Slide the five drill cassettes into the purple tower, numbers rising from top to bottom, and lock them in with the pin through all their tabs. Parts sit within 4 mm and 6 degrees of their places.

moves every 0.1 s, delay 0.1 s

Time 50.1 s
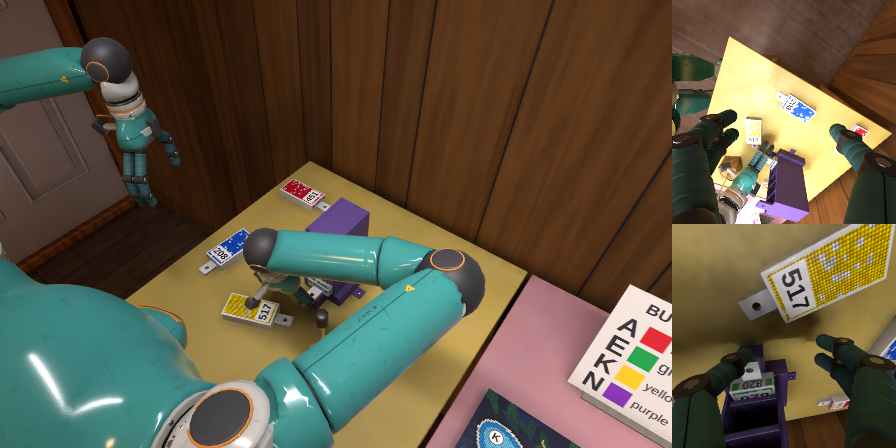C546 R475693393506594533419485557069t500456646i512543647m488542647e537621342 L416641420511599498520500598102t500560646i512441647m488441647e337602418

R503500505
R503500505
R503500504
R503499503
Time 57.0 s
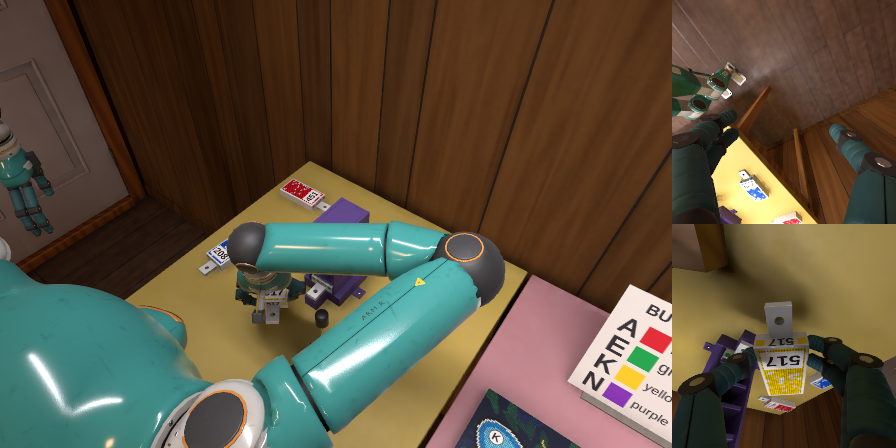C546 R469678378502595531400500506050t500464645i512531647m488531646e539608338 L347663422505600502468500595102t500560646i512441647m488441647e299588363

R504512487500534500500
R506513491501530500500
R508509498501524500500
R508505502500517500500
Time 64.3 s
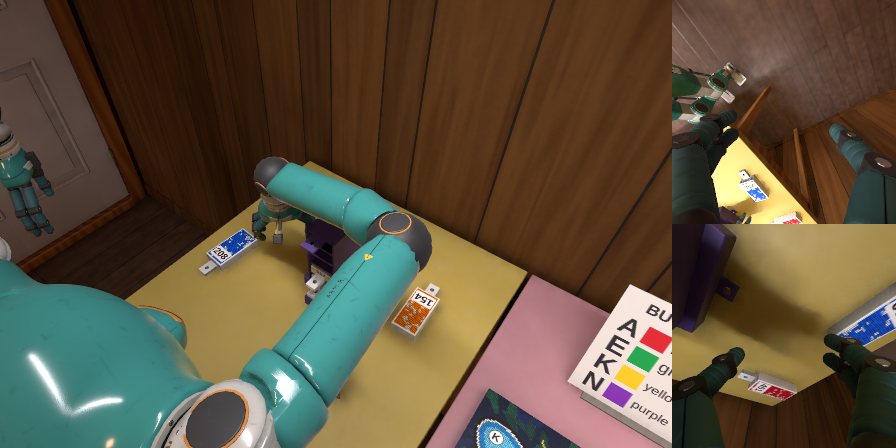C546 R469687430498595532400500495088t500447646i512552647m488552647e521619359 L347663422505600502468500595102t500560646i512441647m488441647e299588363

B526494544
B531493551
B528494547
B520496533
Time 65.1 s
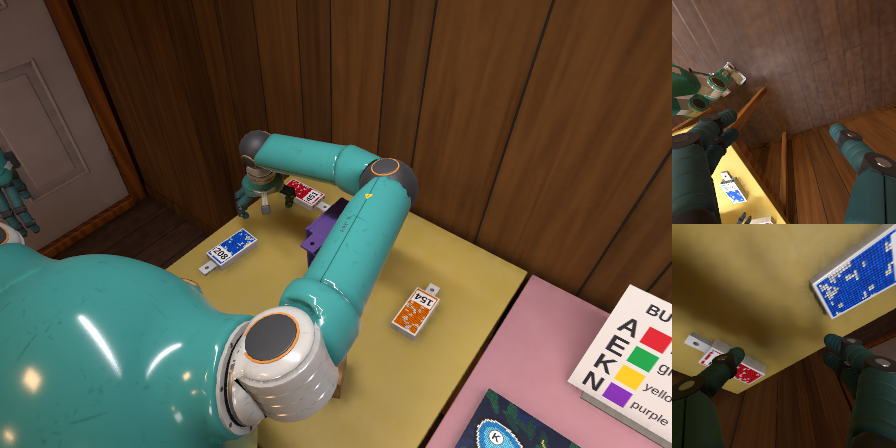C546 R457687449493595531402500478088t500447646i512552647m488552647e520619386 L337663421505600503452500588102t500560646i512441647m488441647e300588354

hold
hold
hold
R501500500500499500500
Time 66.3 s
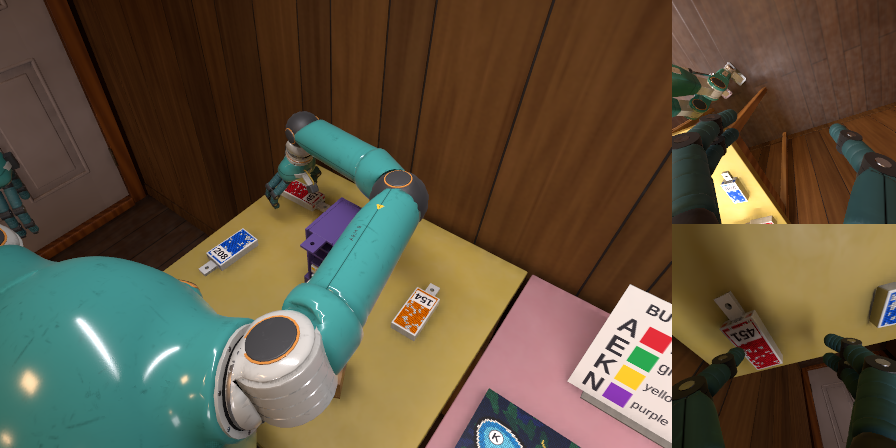C546 R474686463480595524421499439088t500447646i512552647m488552647e523623384 L337663421505600503453500588102t500560646i512441647m488441647e300588354

R521504518500483499500
R513502511501489500500
R507501505501494499500
hold
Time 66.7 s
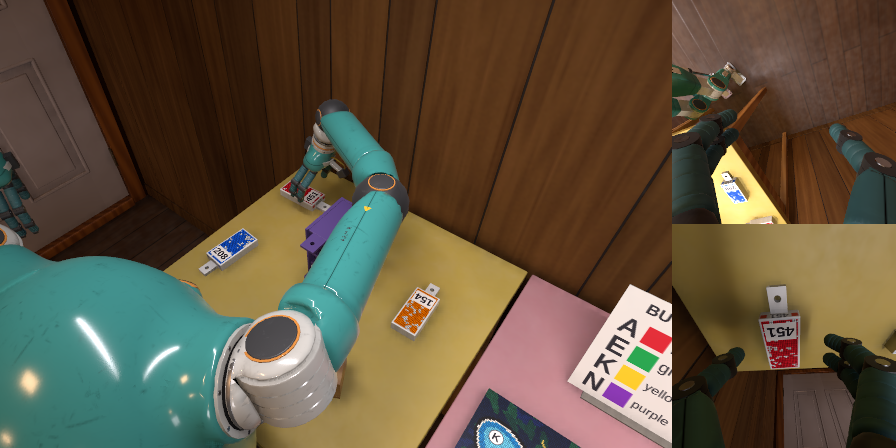C546 R483687470475595518440499420088t500447646i512552647m488552647e517627387 L337663421505600503453500588102t500560646i512441647m488441647e300588354

hold
hold
R500504500t500505500i500496500m500495500
R500508499
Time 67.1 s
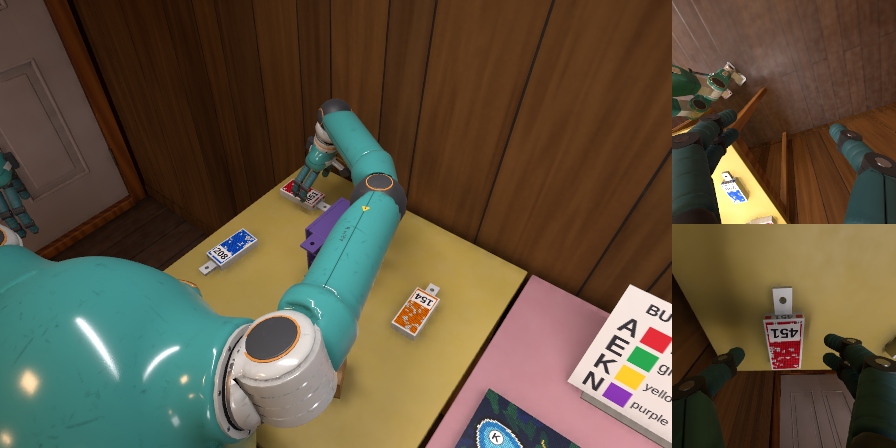C546 R484687471475595518441500419088t500447646i512552647m488552647e516627387 L337663421505600503453500588102t500560646i512441647m488441647e300588354

R500513499i500496500m500495500
R500516500t500502500i500495500m500495500
R500518500m500495500
R500516500t500502500i500495500m500495500
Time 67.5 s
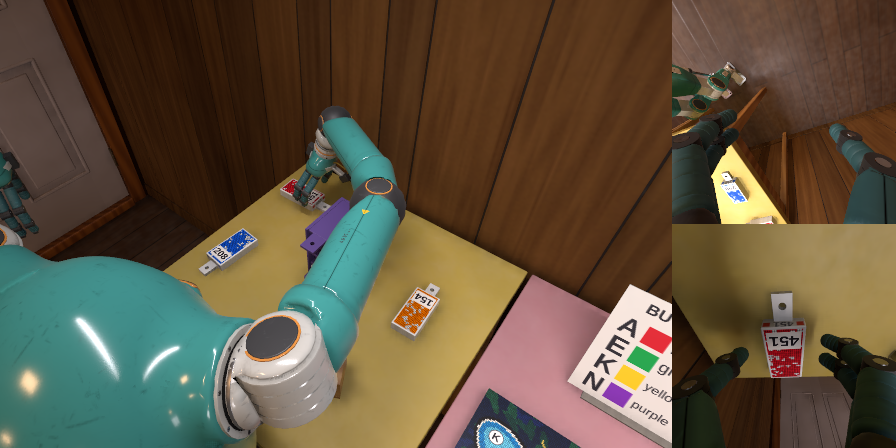C546 R484692470475595518441500419078t500452646i512547647m488546647e516630387 L337663421505600503453500588102t500560646i512441647m488441647e300588354

R500514499t500503500i500495500m500495500
R500510500t500503500i500495500m500495500
R500506500t500503500i500495500m500495500
R500504500500501501500t500504500i500495500m500495500
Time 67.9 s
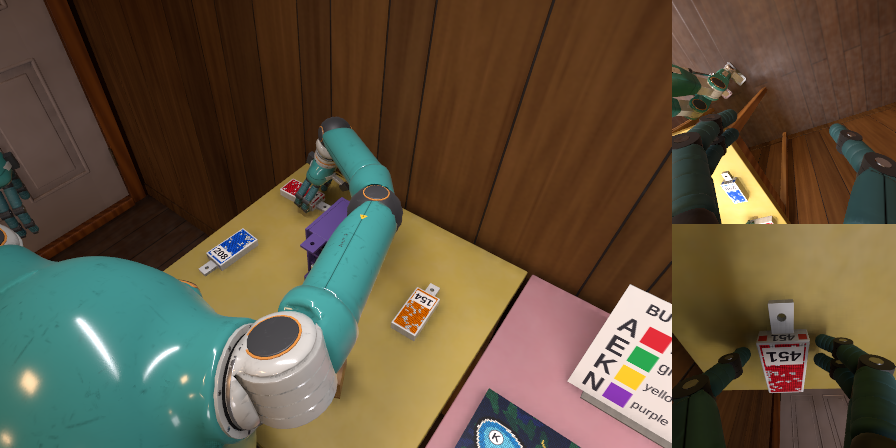C546 R484698470476595518441500419070t500454646i512541647m488541647e515633387 L337663421505600503453500588102t500560646i512441647m488441647e300588354

Rt500505500i500495500m500495500
R500501500500500500500t500505500i500495500m500495500
Rt500505500i500495500m500495500
Rt500505500i500495500m500495500
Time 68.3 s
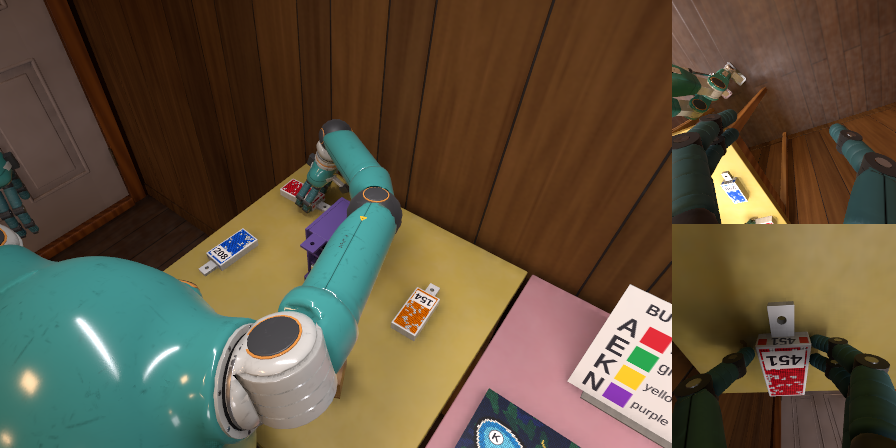C546 R484699470475595518441500419058t500460646i512535647m488535647e515634387 L337663421505600503453500588102t500560646i512441647m488441647e300588354

Rt500505500i500495500m500495500
Rt500500499i500495500m500501500
Rt500506499i500496499m500496499
Rt500518496i500488497m500487497
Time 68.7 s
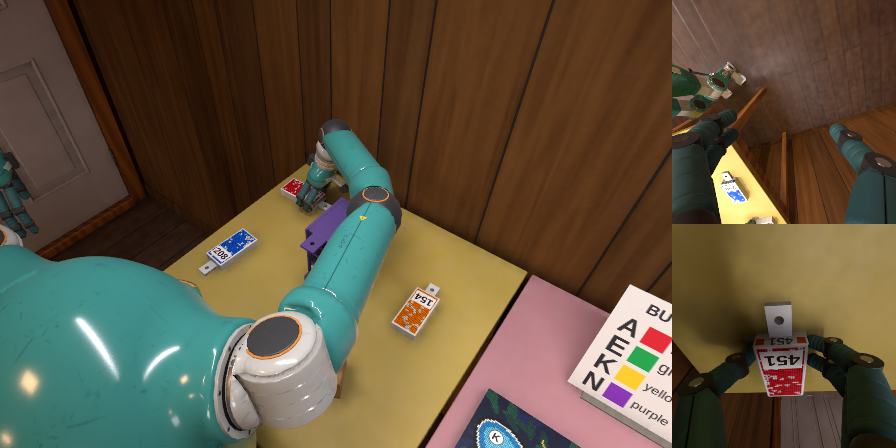C546 R484699470475595518441500419053t500462645i512532647m488532647e515634387 L337663421505600503453500588102t500560646i512441647m488441647e300588354

R500499500t500528493i500481495m500480495
R500494500t500529491i500478494m500478494e502493500
R500489499500501500500t500530491i500477493m500477494
R497484494500504500500t500529491
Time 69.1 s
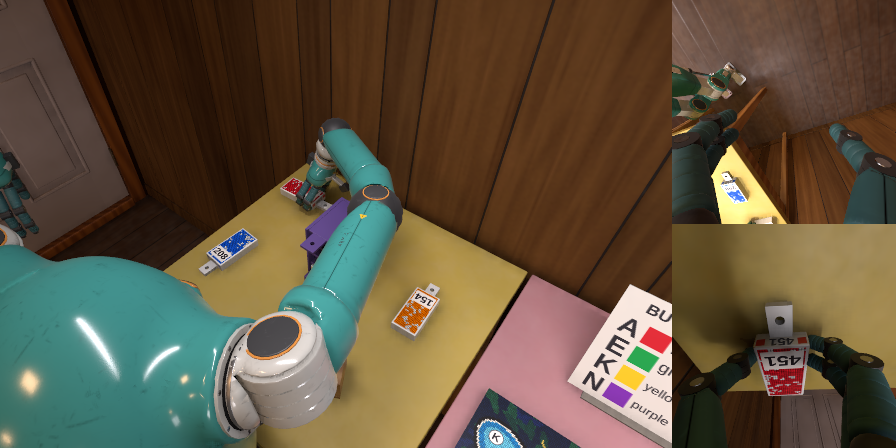C546 R484697470475595519440500420050t500465645i512531647m488531646e516632387 L337663421505600503453500588102t500560646i512441647m488441647e300588354

R492482487500509500500
R486479477500515500500
R481479468500520500500
R477479461500523500500e524475486
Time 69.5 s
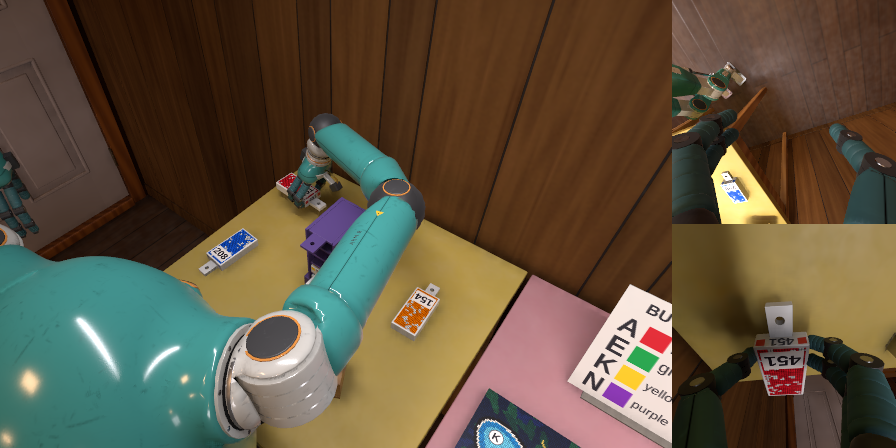C546 R479688461480595524425501434050t500464645i512531646m488531646e526625382 L337663421505600503453500588102t500560646i512441647m488441647e300588354

R473482456500526501500e517474489
R471486454500527501500e509478493
R471490453499527501500e502483497
R471493453499528501500e495486502
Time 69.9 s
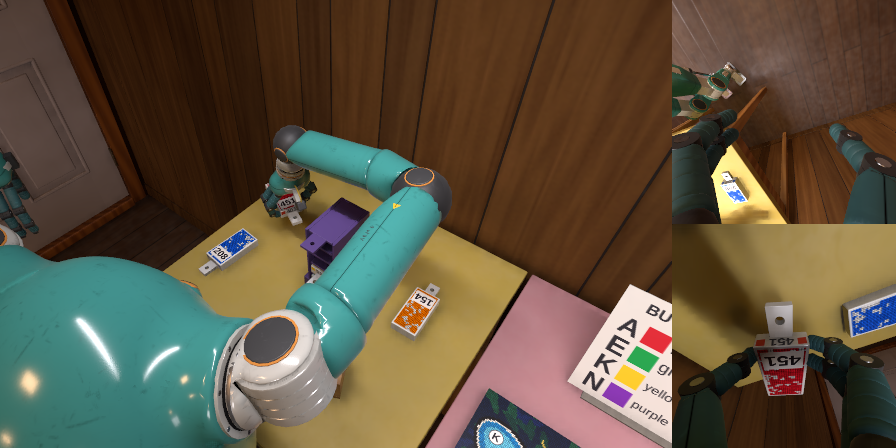C546 R469683445489595530407501462050t500464645i512531646m488531646e531617379 L337663421505600503453500588102t500560646i512441647m488441647e300588354

R471496455499528501500
R474498459499525500500
R478498466500522500500
R485499476500516500500
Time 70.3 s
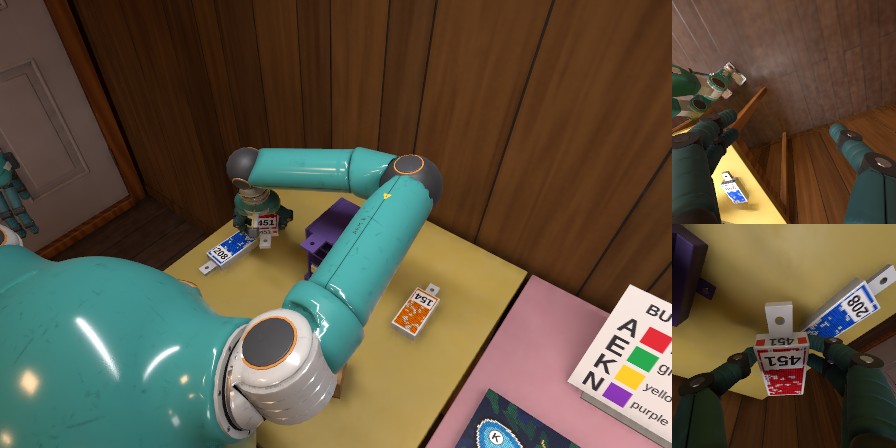C546 R458681426500595532400501500050t500464645i512531646m488531646e528612381 L337663421505600503453500588102t500560646i512441647m488441647e300588354

R491499485499511501500
R496499493499506501500
hold
hold
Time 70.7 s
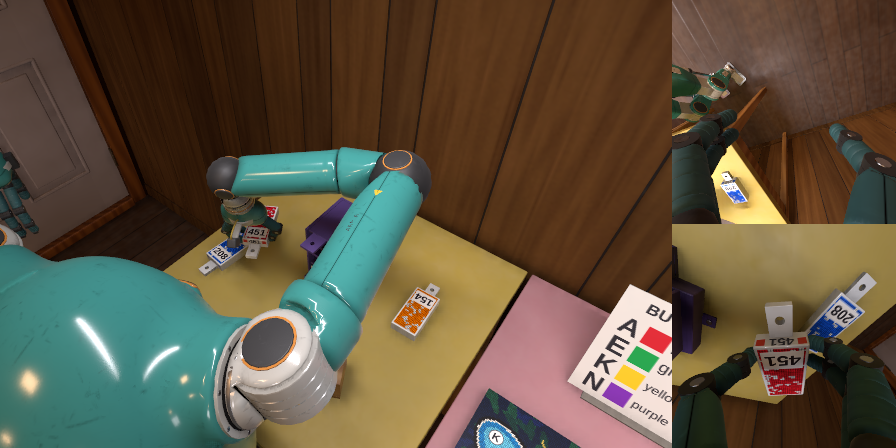C546 R454681421504595531401500514050t500464645i512531646m488531646e523612384 L337663421505600503453500588102t500560646i512441647m488441647e300588354

hold
B495501491
B485504475
B475508459
B471510451
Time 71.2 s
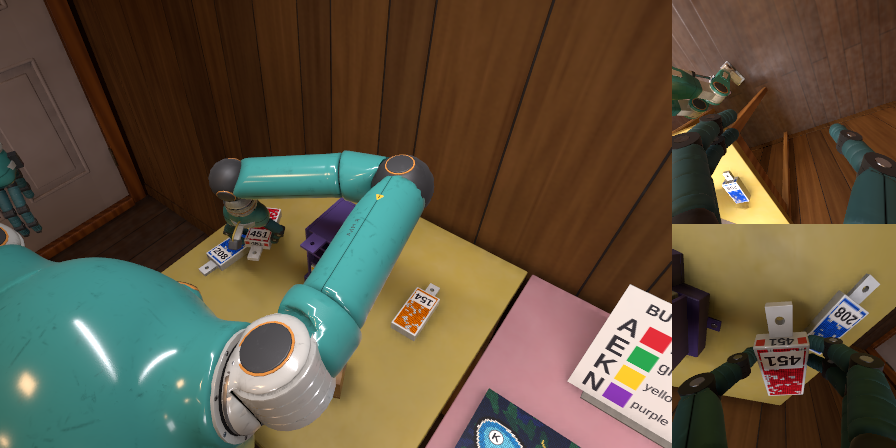C546 R458681416505595530402500519050t500464645i512531646m488531646e524612372 L341663422504600502457500590102t500560646i512441647m488441647e300588358

B472509453
B480506465
B491502484
hold
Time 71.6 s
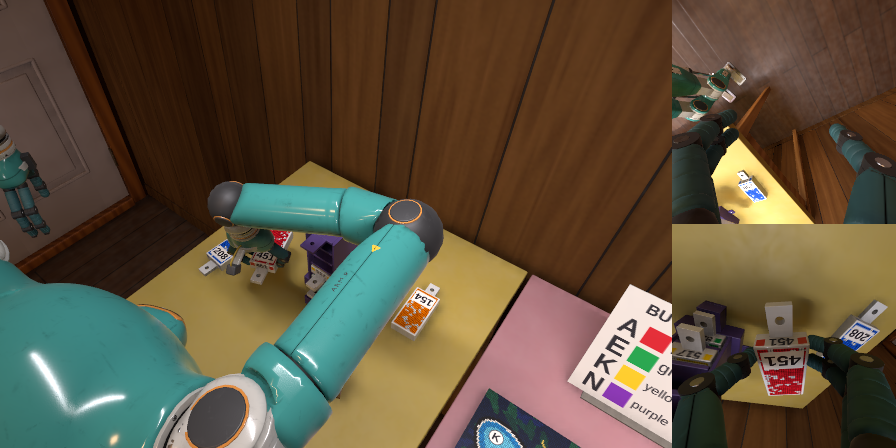C546 R462680402509595530404500530050t500464645i512531646m488531646e524612355 L346663422505600502467500595102t500560646i512441647m488441647e299588362

hold
hold
hold
R499499499
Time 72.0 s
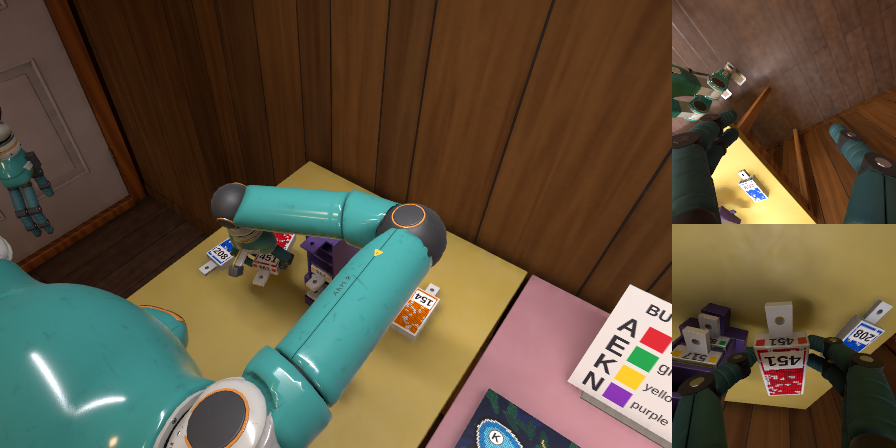C546 R463681403509595530405500530050t500464645i512531646m488531646e524612355 L347663422505600502468500595102t500560646i512441647m488441647e299588363

hold
hold
hold
hold
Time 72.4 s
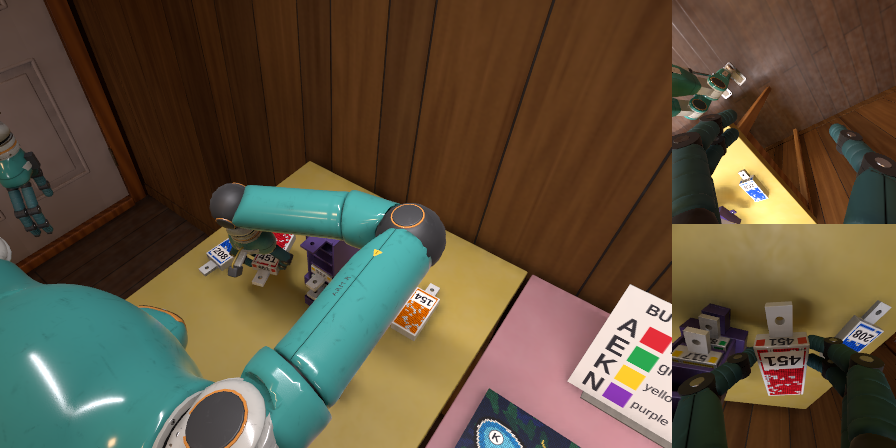C546 R462681403509595530405500530050t500464645i512531646m488531646e524612355 L347663422505600502468500595102t500560646i512441647m488441647e299588363

R499499494500501500500
R499498487500502500500
R497494477500502500500
R496489468501502500500
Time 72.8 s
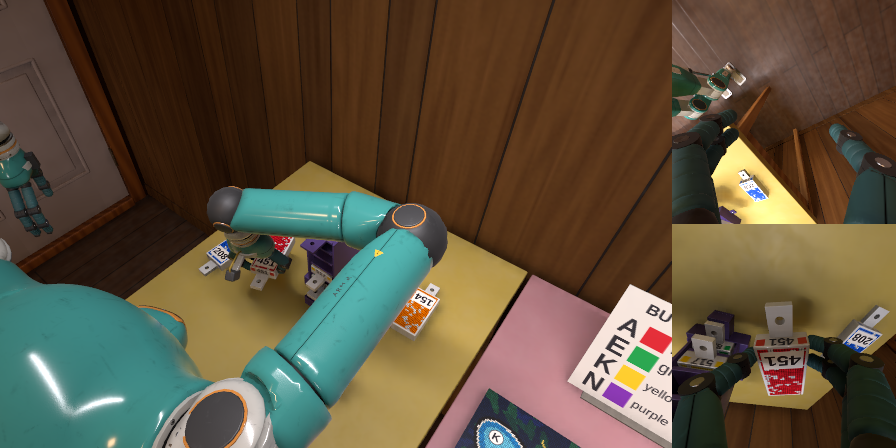C546 R462680399510595530405500532050t500464645i512531646m488531646e525612354 L347663422505600502468500595102t500560646i512441647m488441647e299588363

R500483461502504499500
R505480459503507498500
R511486461502512499500
R515496467499516500500
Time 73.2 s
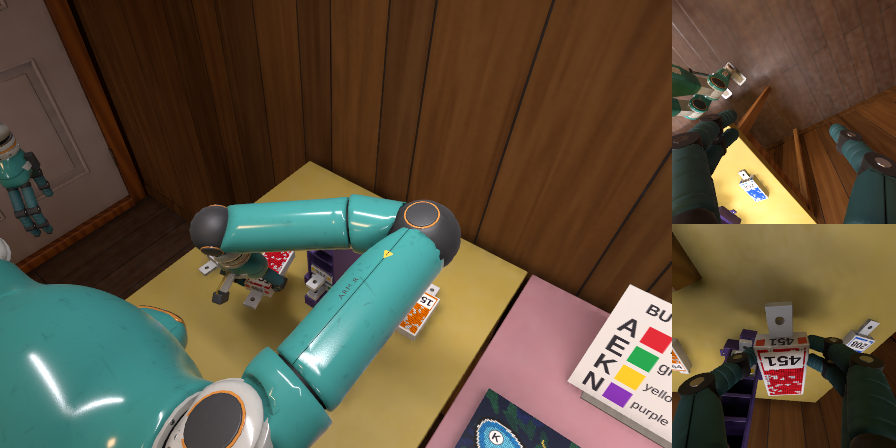C546 R464673380514594532409499542050t500464645i512531646m488531646e529606350 L347663422505600502468500595102t500560646i512441647m488441647e299588363

R519505478497517501500e511498489
R521509489497516501500
R517507497498511501500
R512503502498506501500
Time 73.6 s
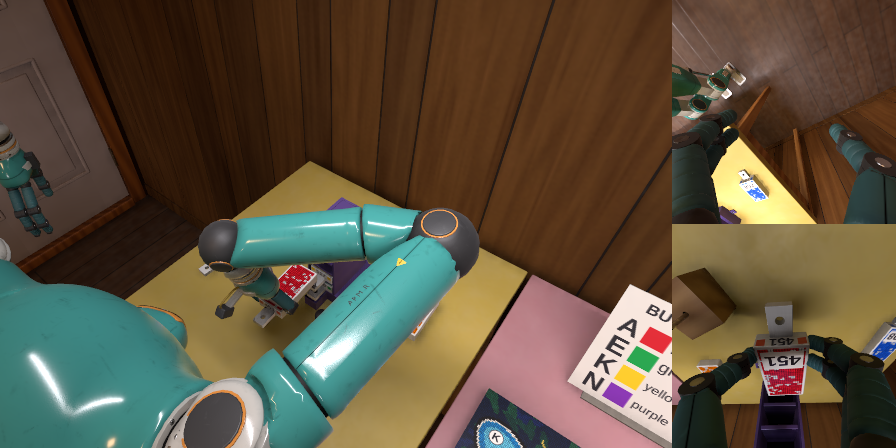C546 R472675374519595525420500560050t500464645i512531646m488531646e533606345 L347663422505600502468500595102t500560646i512441647m488441647e299588363

R506500503499502500500
hold
hold
hold
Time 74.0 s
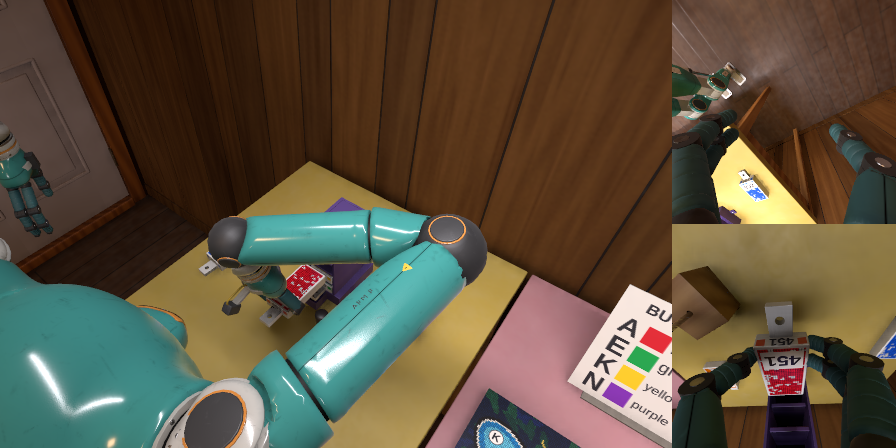C546 R473675375519595524421500562050t500464645i512531646m488531646e534606344 L347663422505600502468500595102t500560646i512441647m488441647e299588363

R501500504501500500500
R503500507
R505500509
R506500510501500500500
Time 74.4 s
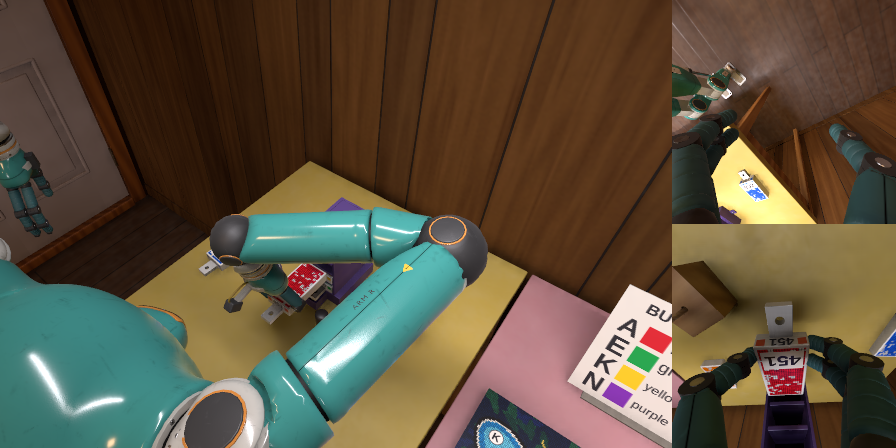C546 R474675377519595525421500562050t500464645i512531646m488531646e534607344 L347663422505600502468500595102t500560646i512441647m488441647e299588363

R508500510
R509500511
R511500514
R513500517
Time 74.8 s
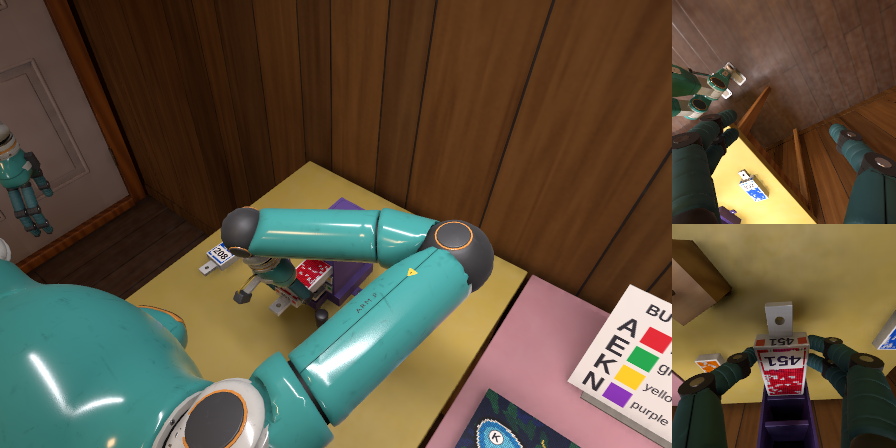C546 R478675382519595526421499562050t500464645i512531646m488531646e536607342 L347663422505600502468500595102t500560646i512441647m488441647e299588363

R515501519
R517501520
R514501517
R510500512
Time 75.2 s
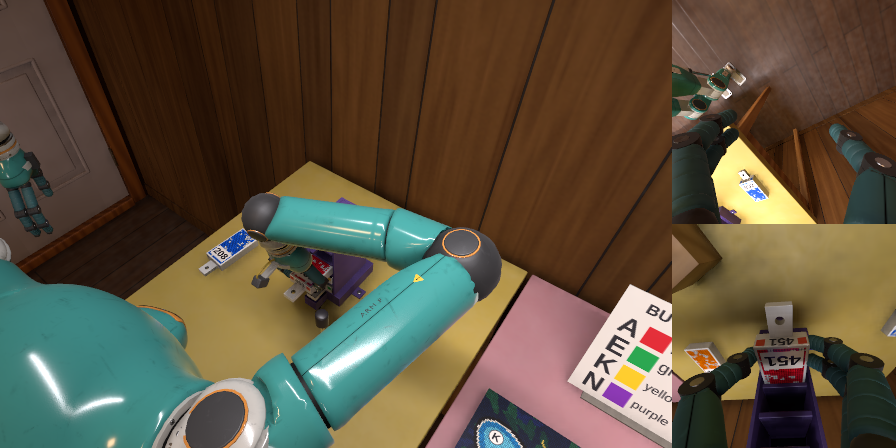C546 R484676390519595525422499562050t500464645i512531646m488531646e538608340 L347663422505600502468500595102t500560646i512441647m488441647e299588363

R505500506
hold
hold
R500499500
Rt500522495i500482496m500482496
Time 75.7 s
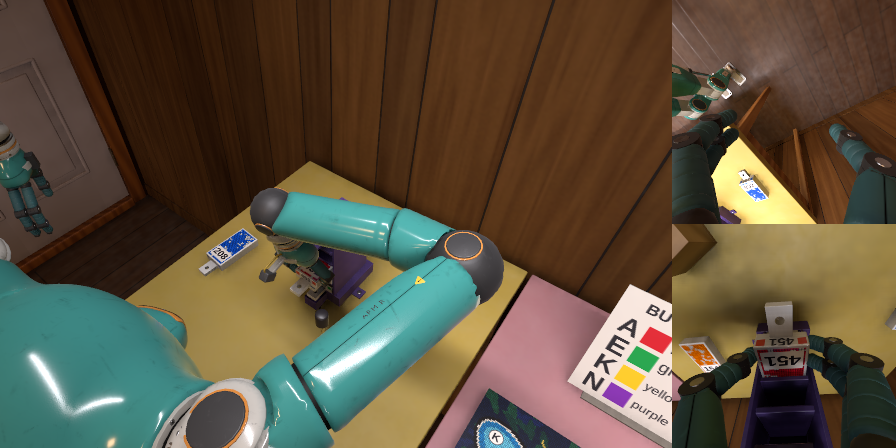C546 R486676392519595526421499562050t500464645i512531646m488531646e539609339 L347663422505600502468500595102t500560646i512441647m488441647e299588363

R500500500t500508499i500494499m500494499
R500501500t500499500i500501500m500501500
Rt500498500i500502500m500502500
R499500499t500497500i500503500m500503500
R495500496t500497500i500504500m500504500
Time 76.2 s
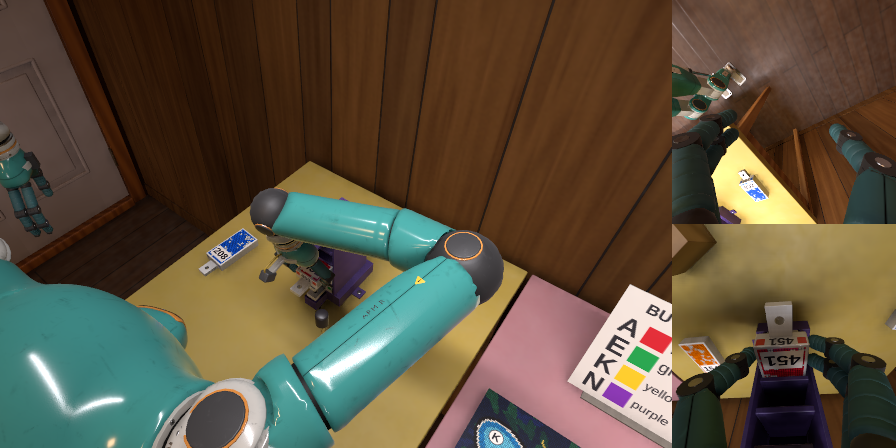C546 R486676392519595526421499562055t500461645i512534647m488534647e539609339 L347663422505600502468500595102t500560646i512441647m488441647e299588363

R489501491t500492500i500510500m500509500
R482503484t500494500i500508500
R476504479499500500500t500497500e491499512
R474504480e486498516
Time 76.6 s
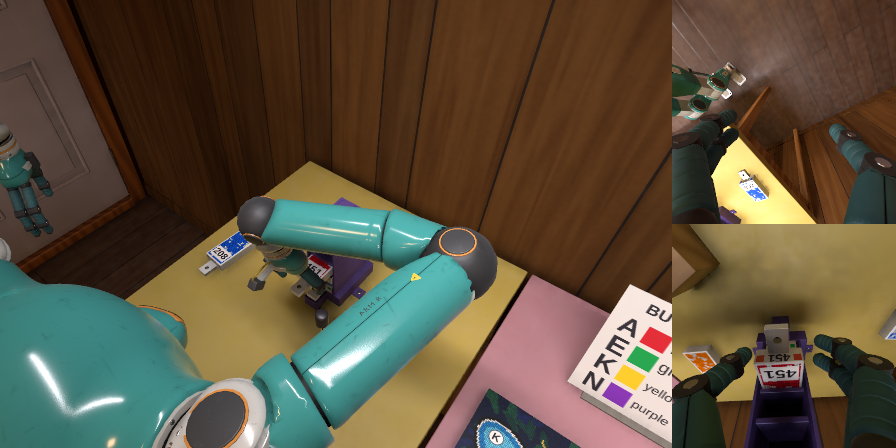C546 R479677386519595526421499562070t500455645i512542647m488542647e536609342 L347663422505600502468500595102t500560646i512441647m488441647e299588363

R474504484t500501500
R476503497
R481503510
R494501517
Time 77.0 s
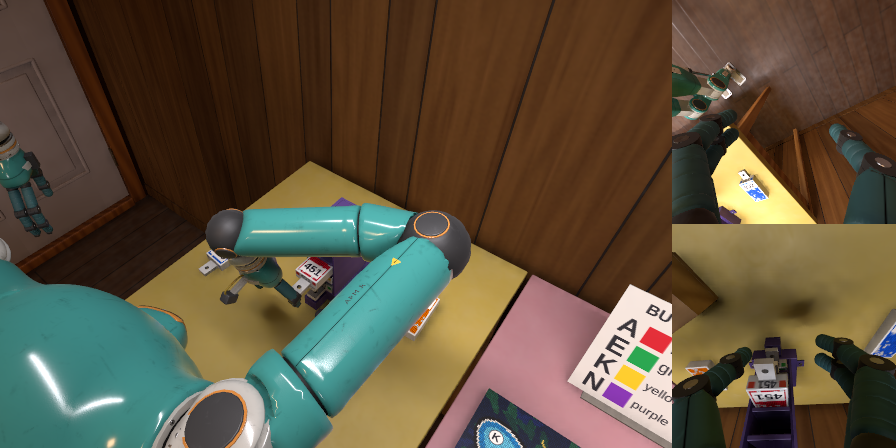C546 R470678383519595525422500562070t500456645i512542647m488542646e531609348 L347663422505600502468500595102t500560646i512441647m488441647e299588363

R506500519
R512500518
R514500517
R512500515
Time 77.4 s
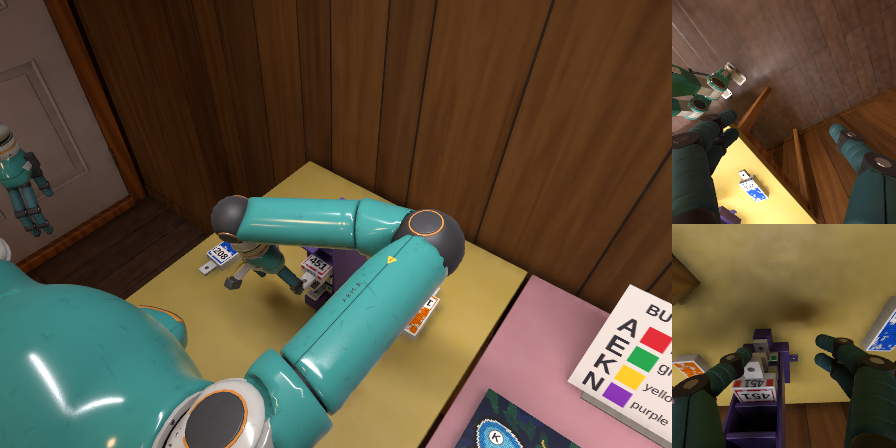C546 R473679392519595525422500562070t500456645i512542647m488542646e530610349 L347663422505600502468500595102t500560646i512441647m488441647e299588363

R509500512
R507499508
R505499505
R502500503
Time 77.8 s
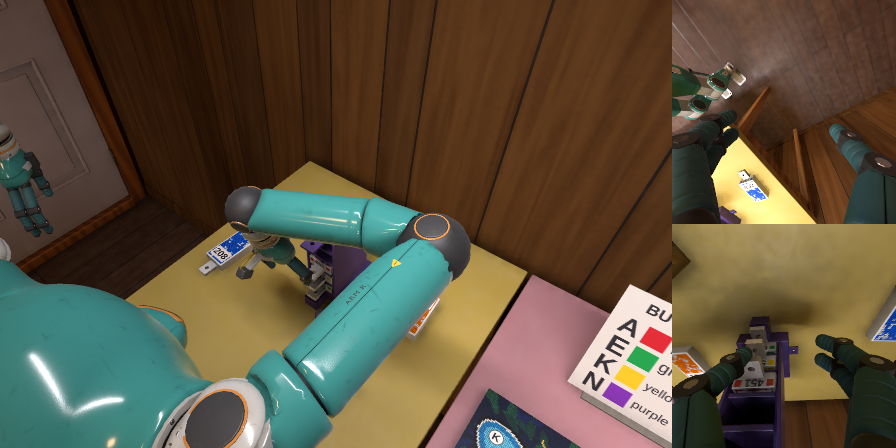C546 R476678395519595525422500562070t500456645i512542647m488542646e531610348 L347663422505600502468500595102t500560646i512441647m488441647e299588363

hold
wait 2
R498500497t500492500i500509500m500509500
R494500494t500489500i500510500m500510500
R487500494m500508500
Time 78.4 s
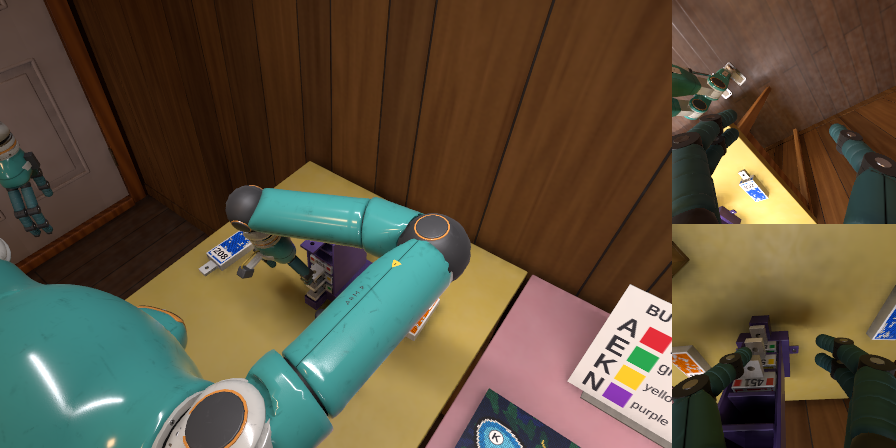C546 R476678395519595525422500562073t500454645i512544647m488544647e531611348 L347663422505600502468500595102t500560646i512441647m488441647e299588363

R481501497t500497500
R472501506499501501500e477500520
R465501516498502502500e469500525
R461501525497502502500
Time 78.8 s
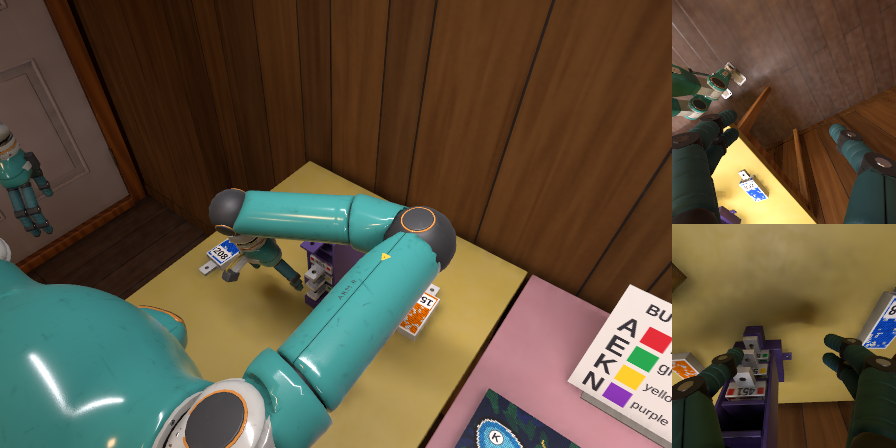C546 R468679395519595524422499563089t500446645i512552647m488552647e525611353 L347663422505600502468500595102t500560646i512441647m488441647e299588363

R461503530498502502500
R461506531498502502500
R463509531498502502500
R463511531499502502500
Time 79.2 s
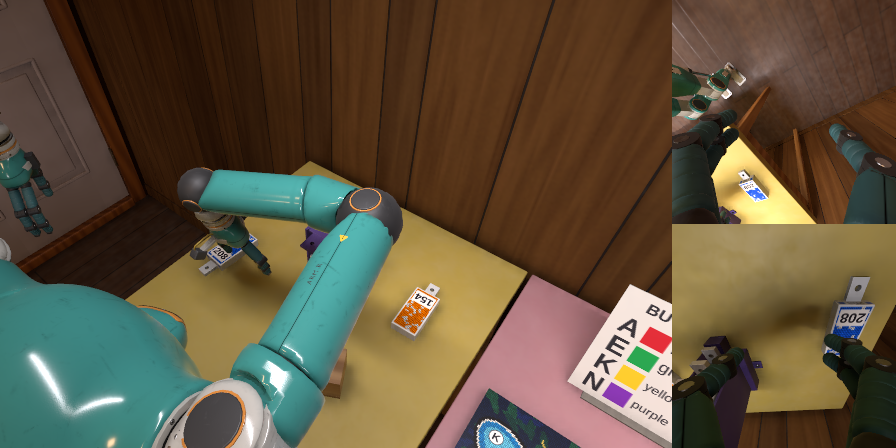C546 R449681408517597519424500565088t500446645i512552647m488552647e504615366 L347663422505600502468500595102t500560646i512441647m488441647e299588363

R465513529499502502500
R470512525499501502500
R476510520e470506507
R484506513500501501500
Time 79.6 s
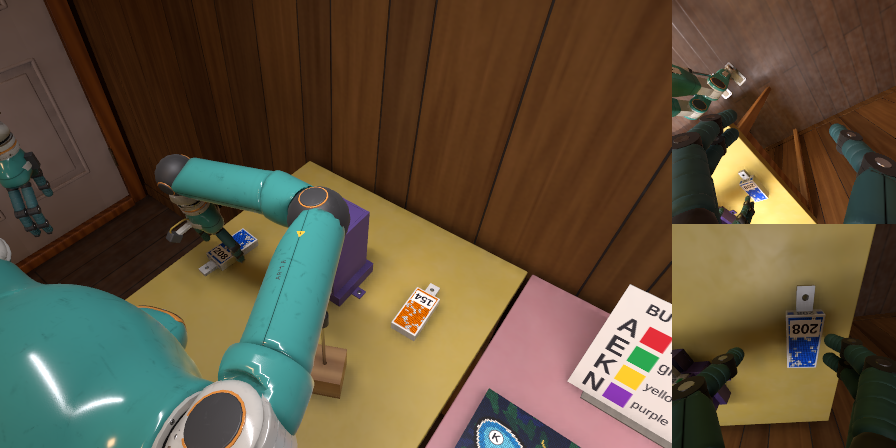C546 R434686419515598516426500567088t500446645i512552647m488552647e488619371 L347663422505600502468500595102t500560646i512441647m488441647e299588363

R491503508
R496501504
hold
hold
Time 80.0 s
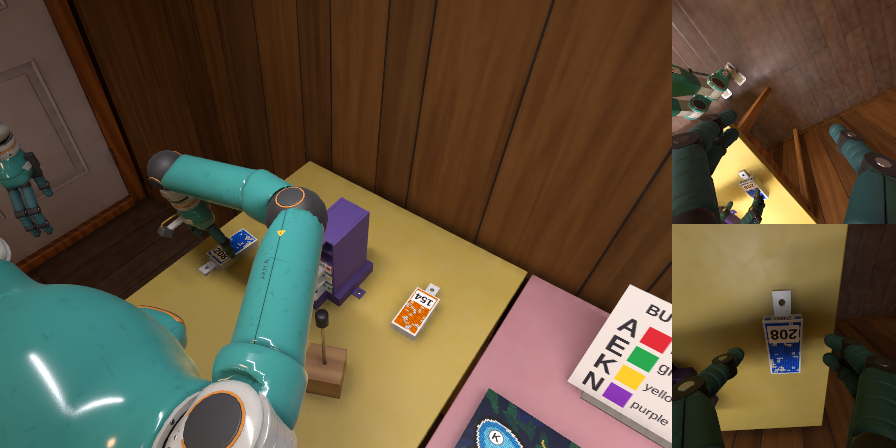C546 R431687422514598515427500568088t500446645i512552647m488552647e484620372 L347663422505600502468500595102t500560646i512441647m488441647e299588363

hold
R500504500t500508500i500495500m500495500
R500509499
R500514498t500506500i500495500m500495500
R500517498t500501500i500495500m500495500
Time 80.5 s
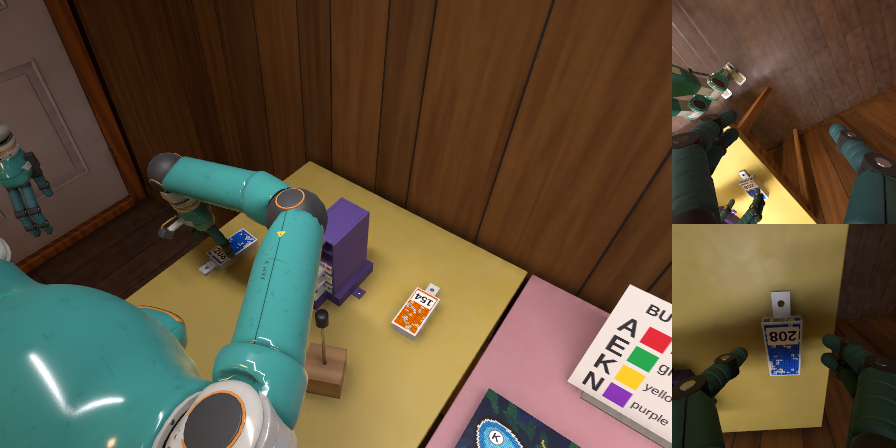C546 R431689422514598516427500568080t500452645i512549647m488549647e484621372 L347663422505600502468500595102t500560646i512441647m488441647e299588363

R500518498i500495500m500495500
R500517499t500501500i500495500m500495500
R500514499t500502500i500495500m500495500
R500511499t500503500i500495500m500495500
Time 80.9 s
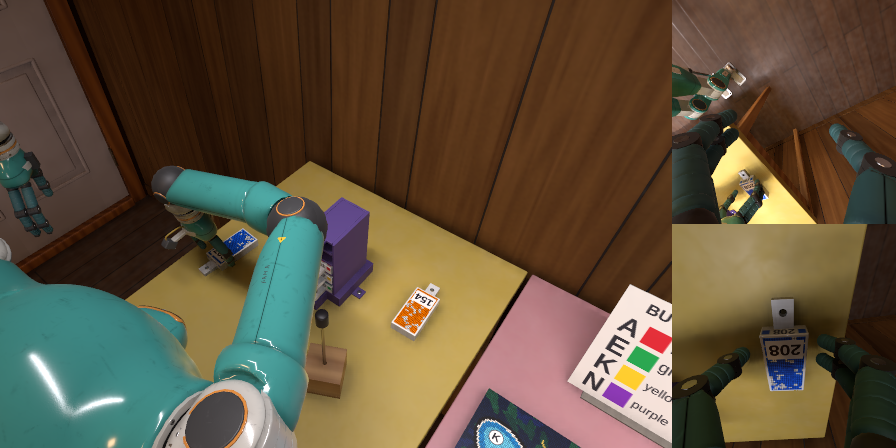C546 R431697421514598516427500568072t500454645i512543647m488543647e484626372 L347663422505600502468500595102t500560646i512441647m488441647e299588363

R500507500t500504500i500495500m500495500
R500504500t500505500i500495500m500495500
Rt500505500i500495500m500495500
R500500500t500505500i500495500m500495500
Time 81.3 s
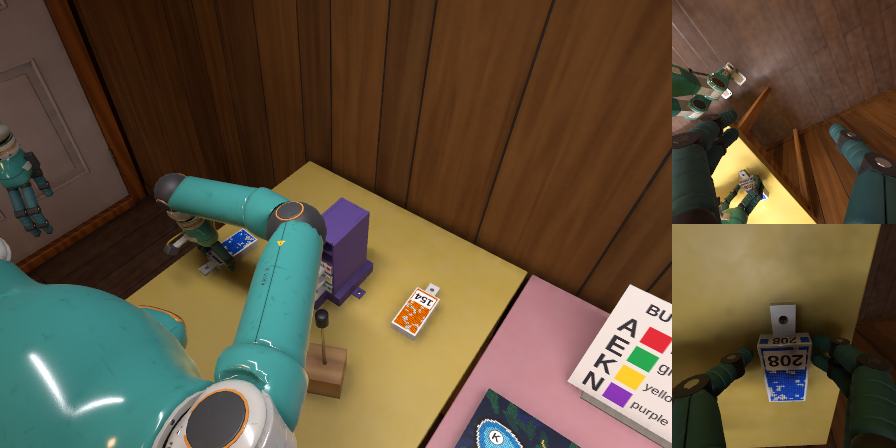C546 R431700421514598516427500568062t500458645i512537647m488537647e484628371 L347663422505600502468500595102t500560646i512441647m488441647e299588363

Rt500505500i500495500m500495500
Rt500505500i500495500m500495500
Rt500501500i500495500m500495500
Rt500505499i500496499m500496499
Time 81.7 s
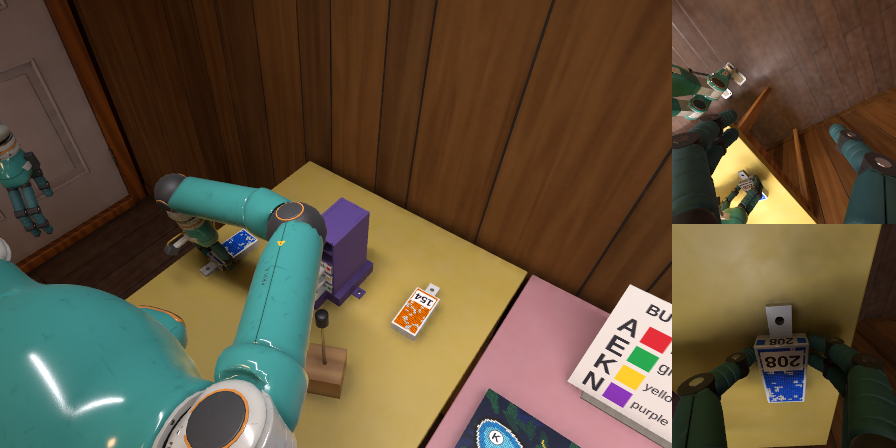C546 R431700421514598516427500568053t500462646i512532647m488532647e484628371 L347663422505600502468500595102t500560646i512441647m488441647e299588363

Rt500517496i500489497m500488497
Rt500528492i500481495m500481495
R500499500t500530491i500479494m500479494
R500494500t500530491i500478494m500478494
R501489499
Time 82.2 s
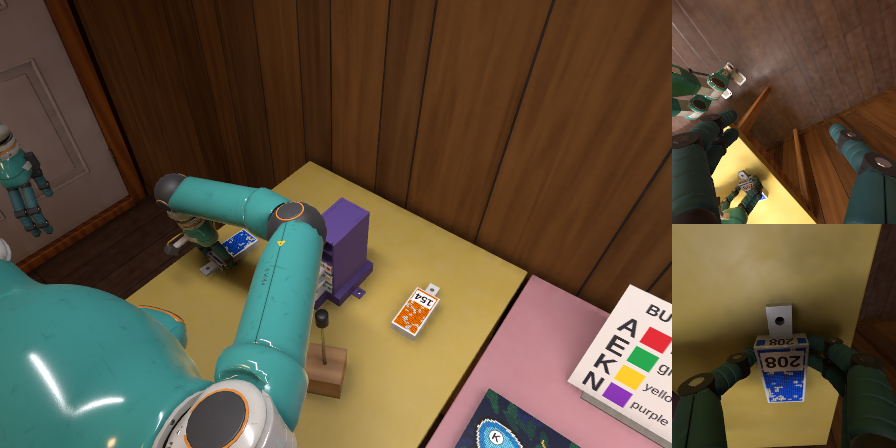C546 R431699421514598516427500568050t500464645i512531646m488531646e484628371 L347663422505600502468500595102t500560646i512441647m488441647e299588363

R505484494
R511480486500498500500e520484497
R519477475500495500500e532480494
R526475466500493500500e541479489
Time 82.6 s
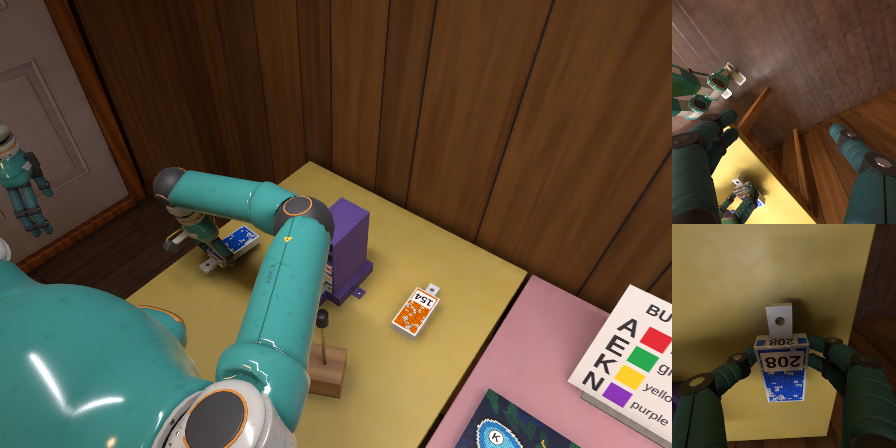C546 R434692417514598516425500566050t500465645i512531646m488531646e493621370 L347663422505600502468500595102t500560646i512441647m488441647e299588363

R529472463501491499500
R530469463502489498500
R528468464503489497500
R528464466504490496500
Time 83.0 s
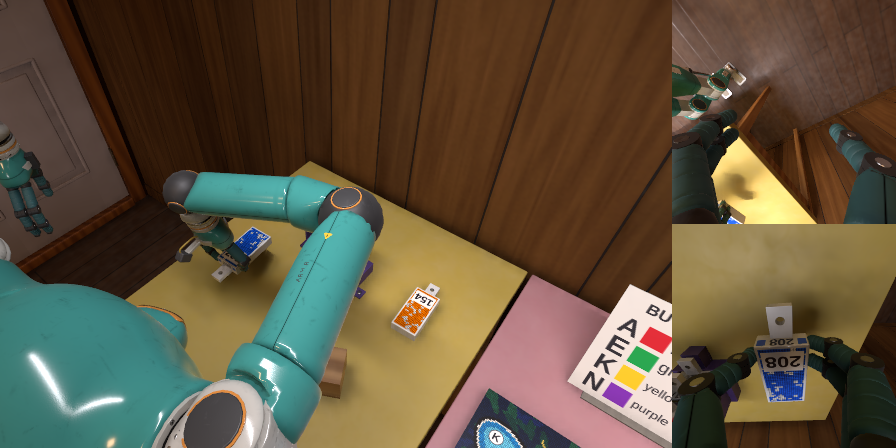C546 R445681403513597520418499557050t500465645i512531646m488531646e507614365 L347663422505600502468500595102t500560646i512441647m488441647e299588363

R527465466504493497500
R528470464502497498500
R529484462498504500500e530485474
R530497462495509502500e528495474
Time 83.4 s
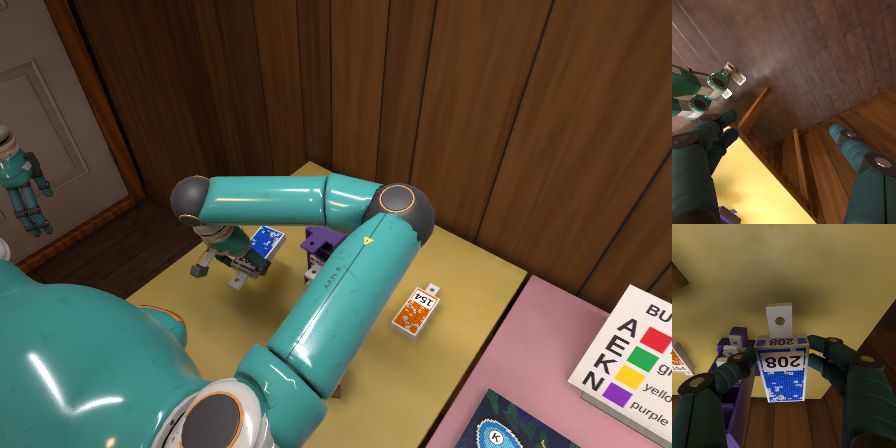C546 R458666387514595528412499548050t500465645i512531646m488531646e525603352 L347663422505600502468500595102t500560646i512441647m488441647e299588363

R529505469493511503500e529502474
R527506479494511504500
R521505490496507502500
R515501498498503501500
